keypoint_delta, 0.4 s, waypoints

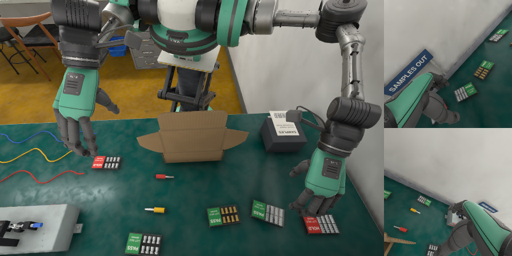R -203 328 231, 0 100 0, -20 0 -98, 96, tips 15 -12 123, 21 106 124, 4 106 125, -13 107 122, -28 104 102. L 260 468 139, -6 100 3, 25 -2 97, 72, tips 15 -7 126, 21 -92 126, 4 -96 125, -12 -97 122, -28 -98 106. Base. Camera 606, -1 81 58, 100 1 0

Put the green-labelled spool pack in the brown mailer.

R500500500t500500500i500500500m500500500r500500500l500500500 L469584469494501511494498486t500509498i500495499m500499500r500500500l500500500 B500500500
